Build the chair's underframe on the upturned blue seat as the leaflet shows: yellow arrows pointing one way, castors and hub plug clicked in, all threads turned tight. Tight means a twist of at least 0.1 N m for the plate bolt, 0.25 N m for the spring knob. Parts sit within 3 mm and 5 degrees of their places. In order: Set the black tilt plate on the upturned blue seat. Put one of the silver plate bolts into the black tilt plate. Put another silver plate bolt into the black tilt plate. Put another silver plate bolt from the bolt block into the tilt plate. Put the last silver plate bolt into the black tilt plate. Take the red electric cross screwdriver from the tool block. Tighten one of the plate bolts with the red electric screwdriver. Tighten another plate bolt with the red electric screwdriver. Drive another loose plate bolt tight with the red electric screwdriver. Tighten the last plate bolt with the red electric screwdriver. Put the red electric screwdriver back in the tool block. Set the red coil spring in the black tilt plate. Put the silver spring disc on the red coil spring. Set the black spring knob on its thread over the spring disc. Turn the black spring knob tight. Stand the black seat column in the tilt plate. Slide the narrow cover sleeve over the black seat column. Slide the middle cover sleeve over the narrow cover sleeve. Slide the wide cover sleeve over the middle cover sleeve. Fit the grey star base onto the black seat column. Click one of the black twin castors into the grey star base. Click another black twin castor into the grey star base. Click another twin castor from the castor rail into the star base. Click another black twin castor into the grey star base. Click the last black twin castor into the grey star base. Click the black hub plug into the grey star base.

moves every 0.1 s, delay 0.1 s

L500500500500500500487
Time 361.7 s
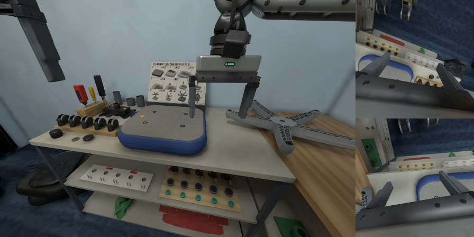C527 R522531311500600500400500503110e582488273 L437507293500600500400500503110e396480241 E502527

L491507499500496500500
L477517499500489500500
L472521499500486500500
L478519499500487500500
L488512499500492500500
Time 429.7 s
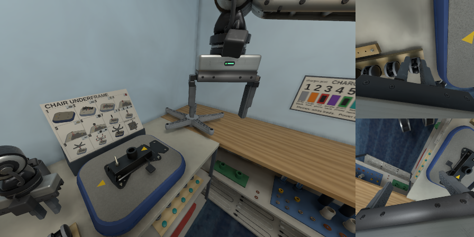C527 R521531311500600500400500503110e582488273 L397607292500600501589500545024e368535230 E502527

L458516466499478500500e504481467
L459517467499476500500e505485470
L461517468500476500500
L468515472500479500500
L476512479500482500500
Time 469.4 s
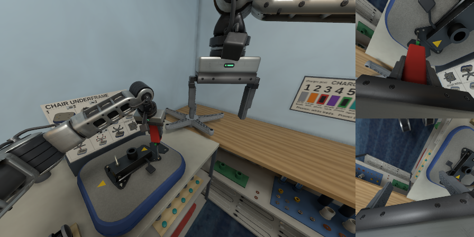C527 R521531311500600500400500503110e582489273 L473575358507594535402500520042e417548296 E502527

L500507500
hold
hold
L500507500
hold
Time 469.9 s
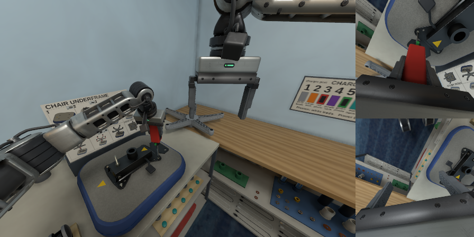C527 R521531311500600500400500503110e582489273 L473576358507594534402501520042e417548296 E502527

L500507500
hold
L500507500
hold
L500507500
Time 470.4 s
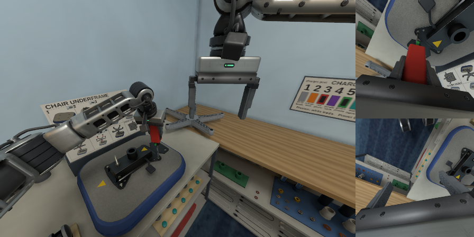C527 R521531311500600500400500503110e582489273 L473576358507594534402501520042e417548296 E502527

hold
hold
L500507500
hold
hold
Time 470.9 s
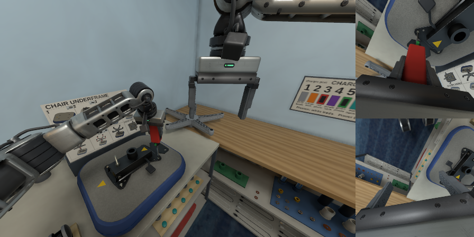C527 R521531311500600500400500503110e582489273 L473576358507594534402501520042e417548296 E502527

L500507500
hold
hold
hold
hold
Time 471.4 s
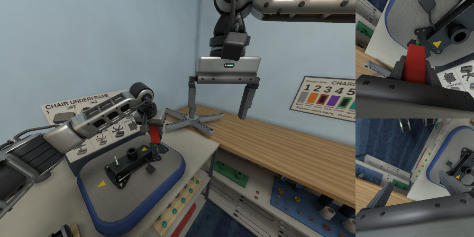C527 R521531311500600500400500503110e582489273 L473576358507594535402501519042e417548296 E502527

hold
hold
hold
hold
hold
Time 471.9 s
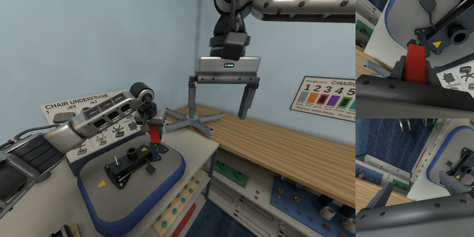C527 R521531311500600500400500503110e582489273 L473576358507594534402501518042e417548296 E502527

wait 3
L501508500
hold
hold
L500506500500499500500
L500505500500496500500
L500503500
L501501500
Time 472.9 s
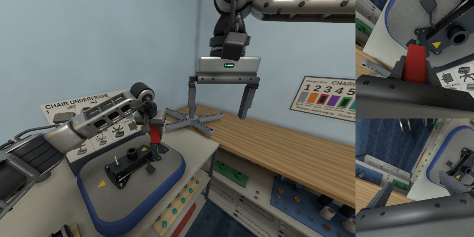C527 R521531311500600500400500503110e582489273 L473576358506593535401501515042e417548296 E502527

L501497500
L500492500
L500491500
hold
hold
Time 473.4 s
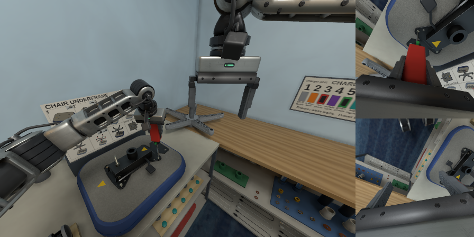C527 R522531311500600500400500503110e582488273 L473574358506594535401501515042e417547296 E502527

hold
L499479498500501500500
L495460493500503501500
L485461478500506501500
L473477463500508500500e460490483
L465491456500509500500e451497475
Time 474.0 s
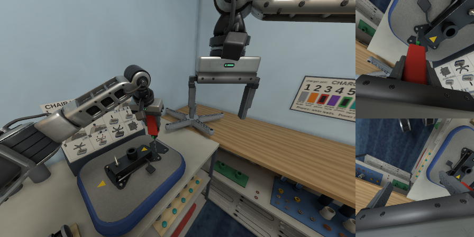C527 R521531311500600500400500503110e582488273 L470562354506594534402500519042e414541296 E502527

L463499455499508500500e450496469
L463507456499507500500e452499464
L462511459499507500500e454503459
L465515465499506500500
L471516471499505500500
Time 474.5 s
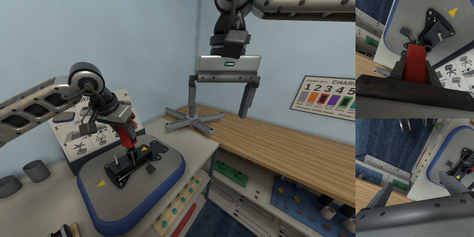C527 R522531311500600500400500503110e582488273 L451562331512594533406500533042e389540278 E502527

L480517480499504500500
L487515488500503500500
L493511494
L497506497
L499502499
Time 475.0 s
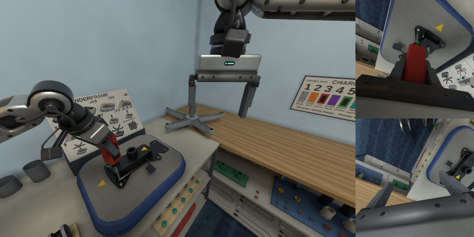C527 R521530311500600500400500503110e582488273 L441570322514594532408500539042e378542264 E502527

hold
L500500500
hold
L500500500
L500503500
L500507499501501500500
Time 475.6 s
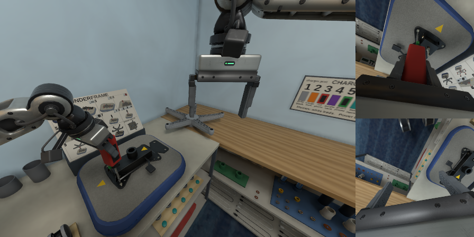C527 R521531311500600500400500503110e582488273 L441571322514594532408500539042e378542264 E502527

hold
L500501499
hold
hold
L500501500
L500502500
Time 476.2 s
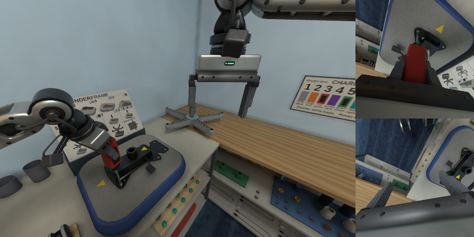C527 R521531311500600500400500503110e582488273 L441573321514594532408500540042e378543263 E502527

L500503500
L500503500
L500504500
hold
L500505500
hold
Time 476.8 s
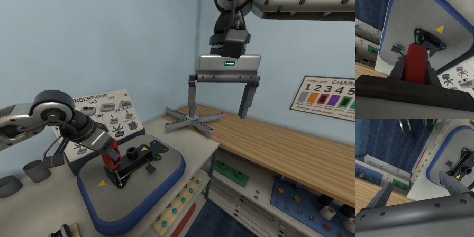C527 R521531311500600500400500503110e582488273 L441574322514594532408500540042e377543263 E502527

L500506500
hold
L500505500
hold
hold
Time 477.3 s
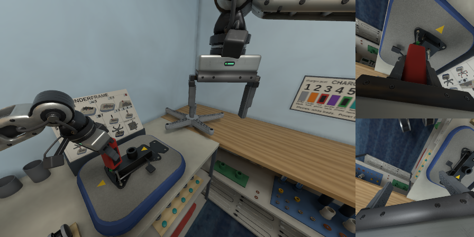C527 R521531311500600500400500503110e582488273 L441574321514593533408500540042e377543263 E502527

L500505500
hold
hold
L500506500
hold
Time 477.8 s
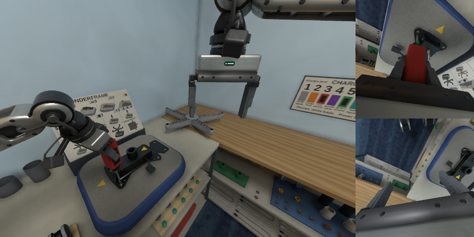C527 R521531311500600500400500503110e582488273 L441574321514593533408500540042e377543263 E502527

hold
L500505501
hold
hold
L500505500
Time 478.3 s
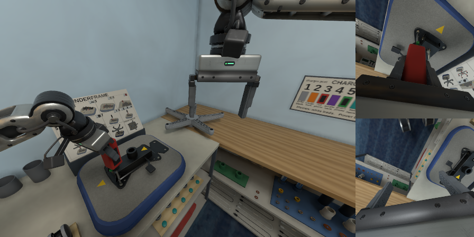C527 R521531311500600500400500503110e582488273 L441574321514594532408500540042e377543263 E502527

hold
L500505500
hold
L500506500
hold
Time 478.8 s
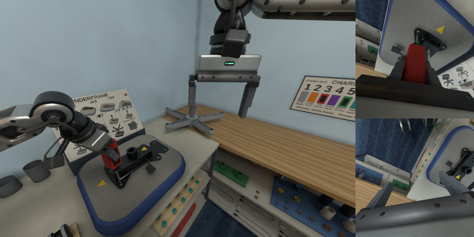C527 R521530311500600500400500503110e582488273 L441574321514594533408500540042e377543263 E502527

L500505500
hold
hold
L500505500
hold
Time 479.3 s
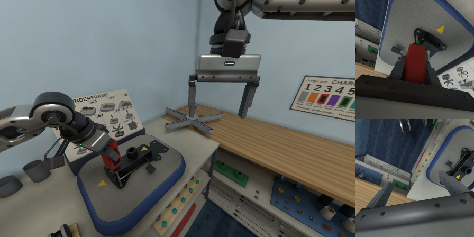C527 R521531311500600500400500503110e582488273 L441574321514593533408500540042e377544262 E502527

hold
L500506501
hold
L500505500
L500505500
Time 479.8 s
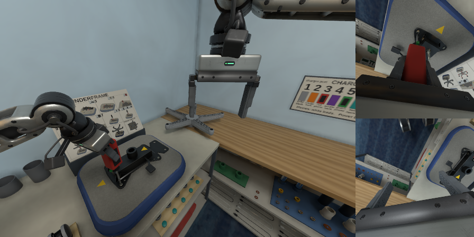C527 R521530311500600500400500503110e582488273 L441575322514594532408500540042e377544263 E502527

hold
hold
L500506500
hold
hold
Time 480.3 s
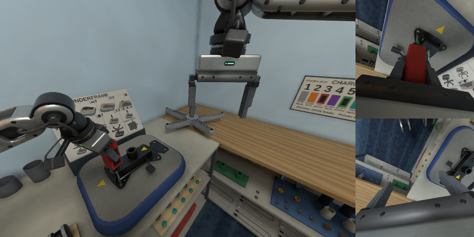C527 R521530311500600500400500503110e582488273 L441575321514593533408500540042e377544262 E502527

hold
hold
hold
hold
L500506501
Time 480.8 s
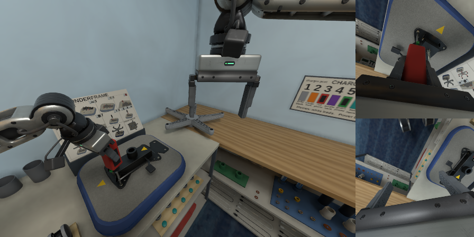C527 R521530311500600500400500503110e582488273 L441575321514593533408500540042e377544262 E502527

hold
hold
hold
hold
hold
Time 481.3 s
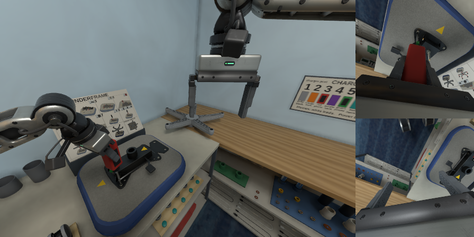C527 R521530311500600500400500503110e582488273 L441575321514594532408500540042e377544262 E502527

hold
L500505500
hold
hold
hold
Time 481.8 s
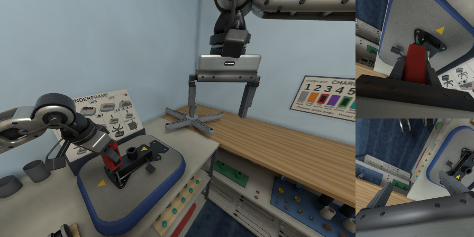C527 R521530311500600500400500503110e582488273 L441575321514594533408500539042e377544262 E502527

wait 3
L500506500
hold
hold
L500505500
hold
hold
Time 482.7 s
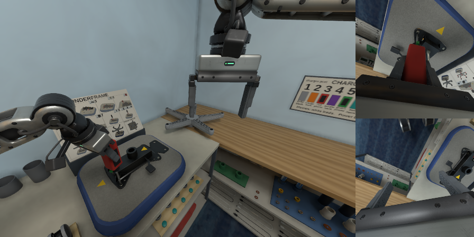C527 R521530311500600500400500503110e582488273 L441575321514593533408500538042e377544262 E502527

L500506500
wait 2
L500504500499498500500
L500503500499495500500
L500501500
L500499500
L500494500
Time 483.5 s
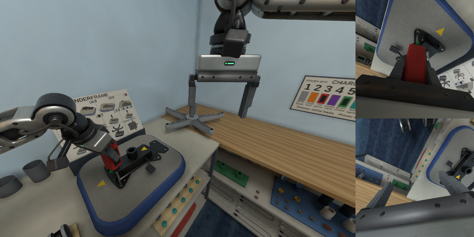C527 R521530311500600500400500503110e582488273 L441575321512594533406500534042e378544263 E502527

L500490500
L501491500
hold
hold
hold
L493486497501495500500
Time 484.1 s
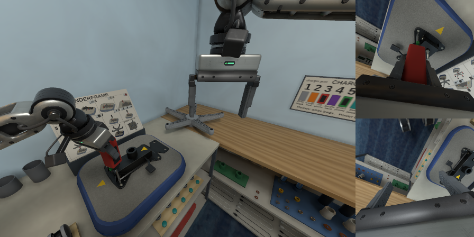C527 R521530311500600500400500503110e582488273 L441573321512594532406500534042e378543264 E502527

L483474493501489501500
L468479487500480501500
L455493482500472500500
L448500479500469500500
L447500477500468500500
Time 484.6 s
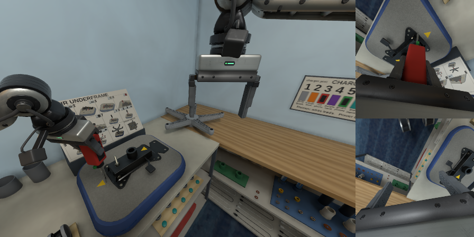C527 R521531311500600500400500503110e582488273 L431566317504594535401500513042e374539255 E502527

L448500476500468500500
L448501475500468500500
L448501475500468500500
L449500474500469500500
L450500473499469500500
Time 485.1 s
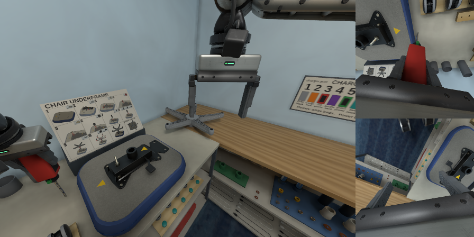C527 R522530311500600500400500503110e582488273 L400566304483594530414500450042e368534231 E502527

L450500472499468500500
L451501472500468501500e504492469
L451501471500468501500e505493472
L452501470500469500500e506493476
L453501470500469500500e506493479
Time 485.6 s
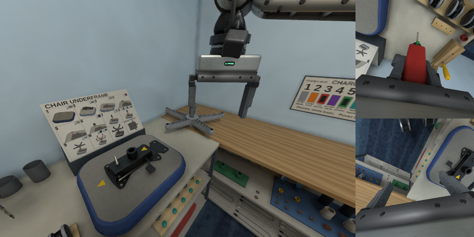C527 R521531311500600500400500503110e582488273 L376567290470594517451500413042e370528212 E502527

L455501469500468501500e505496483
L456502468500468501500
L457502468500469500500
L457503467500469500500
L459504467500469500500
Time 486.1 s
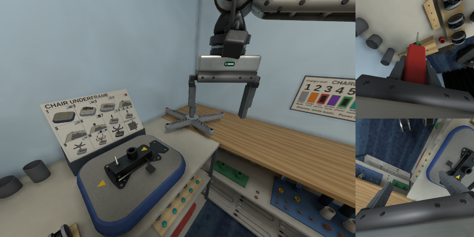C527 R522531311500600500400500503110e582488273 L348569272466594495515500401042e373525203 E502527

L462504467500469501500
L468505469499472501500e500501499
L474506473499476500500
L481506479500481500500
L487507484500485501500
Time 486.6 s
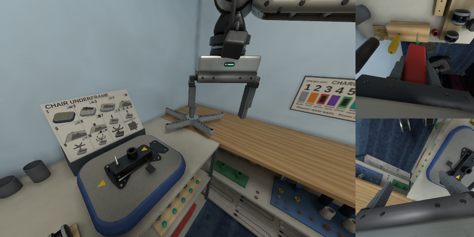C527 R521531311500600500400500503110e582488273 L329572255474594478564499423042e373525201 E502527

L494506490500490501500
L498504496500494500500
hold
L500500500
hold
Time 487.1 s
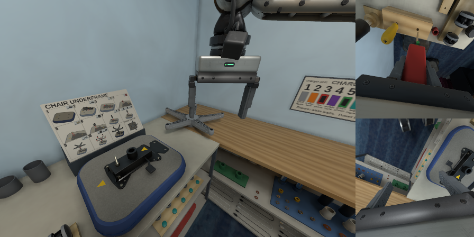C527 R522531311500600500400500503110e582488273 L326575250478594474576500435042e373525201 E502527

hold
L500506502499500501500
L500513502
L500515502
L500514501
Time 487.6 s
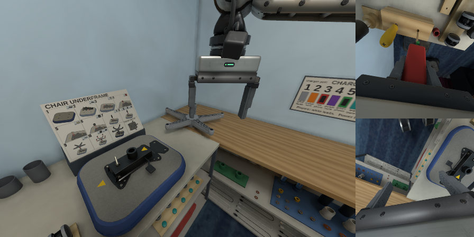C527 R522531311500600500400500503110e582488273 L325579250477593473576500435042e373525202 E502527

L501517500
L501522500
L500527500e498507503
L500527500
L500521500
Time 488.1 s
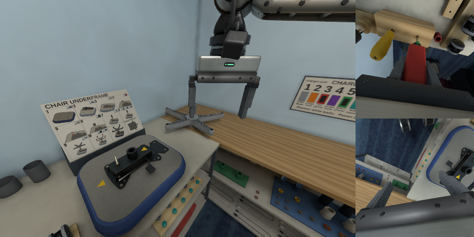C527 R522531311500600500400500503110e582488273 L325591250477594473576500435042e372526203 E502527

L501513500
L500505500
hold
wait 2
L500501500500500501522
L501499500
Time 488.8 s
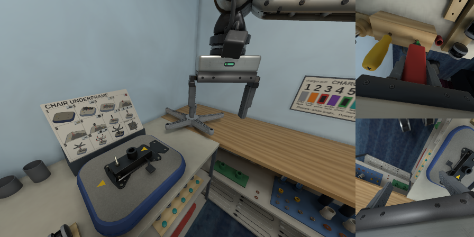C527 R521531311500600500400500503110e582488273 L325596250477593473576500435042e372527204 E502527

L503490503
L505478506
L508467509
L510460512500501500500
L513458512501504499500e500500500
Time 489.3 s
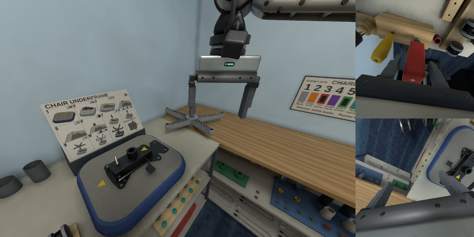C527 R521531311500600500400500503110e582488273 L327588253476593473576501435064e372526204 E502527

L518463510501509498482e501502496
L529481504503518496500
L539502497504526494500
L542520489504530493500
L538531486504530493500
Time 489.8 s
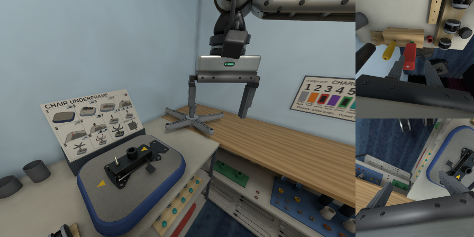C527 R521531311500600500400500503110e582488273 L340575256475595483557500418046e375525196 E502527

L529540482503530492500e520507466
L519544480502530491500e518510472
L507546478501530491500e515510478
L496546476500530492500e511508485
L485543476500530492500e504510494
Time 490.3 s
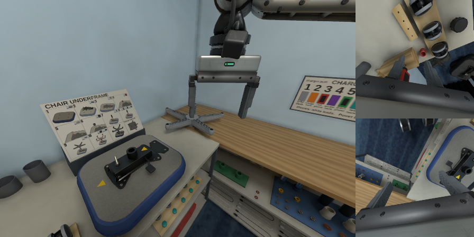C527 R521531311500600500400500503110e582488273 L353595246485599499505500400046e385528180 E502527

L478539478499529492500e498510501
L477531482498525494500e494510506
L479523486498521496500
L485513491498515497500
L491507495499508498500
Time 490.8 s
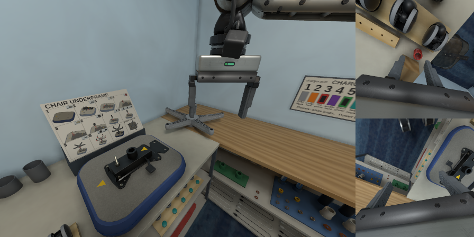C527 R522531311500600500400500503110e582488273 L344613236497600502461500408046e384533180 E502527

L496503498499504499500
hold
hold
hold
L499513501
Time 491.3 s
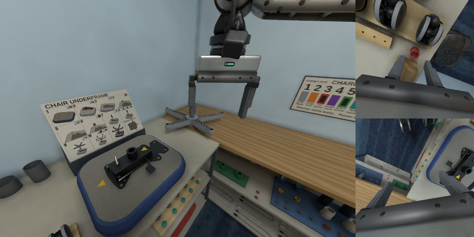C527 R521531311500600500400500503110e582488273 L341616234500600500450500413046e383534182 E502527

L499526501500499500500
Re500500500 L499529501e495511508
L499525500e497511505
L500519500
L500513500
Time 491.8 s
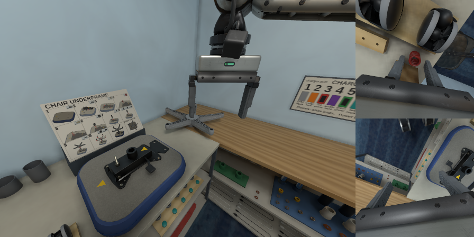C527 R522531311500600500400500503110e582488273 L340628235500600500451500413046e380538185 E502527

L500506500
L500502500
hold
L500500500500500501497
hold
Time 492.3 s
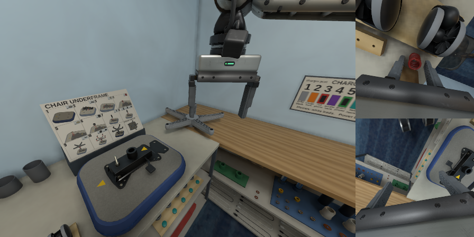C527 R521531311500600500400500503110e582488273 L340631235500600500451500413043e380539186 E502527

L500500500500500500497
hold
L500500500500500500497
hold
L500500500500500500497
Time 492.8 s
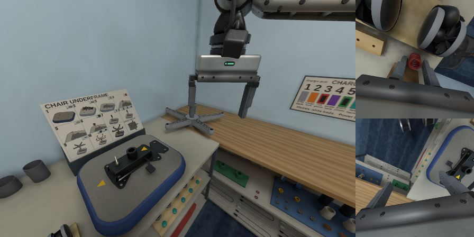C527 R521531311500600500400500503110e582488273 L340631235499600500451500413037e380539186 E502527

hold
L500500500500500500497
hold
L500500500500500500497
hold
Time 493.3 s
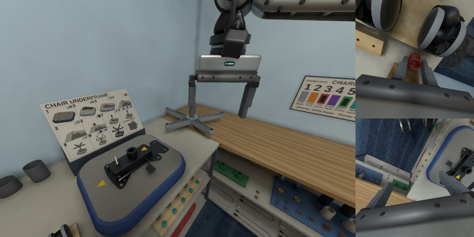C527 R521531311500600500400500503110e582488273 L340631235499600500451500413029e380539186 E502527

L500500500500500500497
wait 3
L503487503
L508475509500499499500
L519470522500498499500e502492496
L529472534500496500500
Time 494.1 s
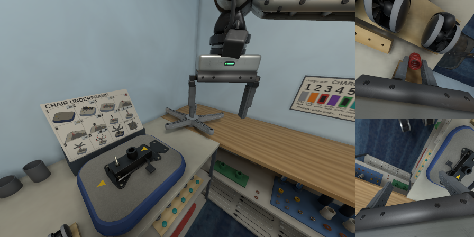C527 R521531311500600500400500503110e582488273 L343624237500600500452500412029e380536185 E502527

L535475541500494500500
L537478542500493500500
L538480543500492500500e489500519
L538481543500490500500e488504522
L537481544501489499500e487504527
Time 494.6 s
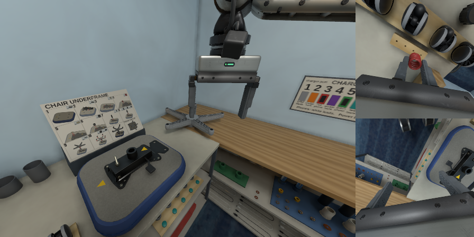C527 R521531311500600500400500503110e582488273 L360613257499600500461500408029e377534191 E502527

L537482543500488499500e485505533
L538482543500487499500
L538482544500487500500
L538482544500486500500
L538481543501485500500
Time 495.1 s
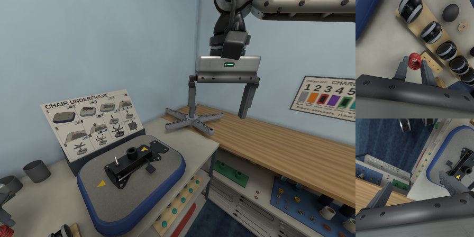C527 R521531311500600500400500503110e582488273 L382602283500600500485500401029e370536210 E502527

L538481543501484500500
L538482543500483499500
L537482543500482499500
L537481543500482500500
L538481543501481500500
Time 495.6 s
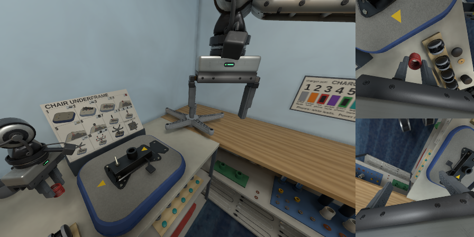C527 R521531311500600500400500503110e582488273 L403592306500600500516500401029e369536239 E502527

L538481543501481500500e520492552
L537481542500480500500
L536481541500480500500
L534484537501481499500
L529488532501483500500
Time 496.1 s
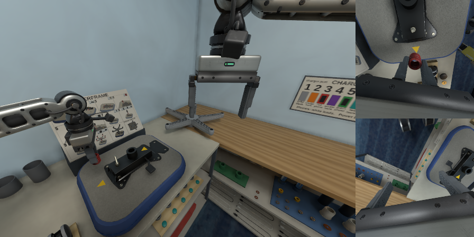C527 R521531311500600500400500503110e582488273 L423582328500600500549500413029e380533267 E502527

L522496524501485500500
L515503517501488500500
L507506508501493500500
L502506503500497500500
L500503500500499500500
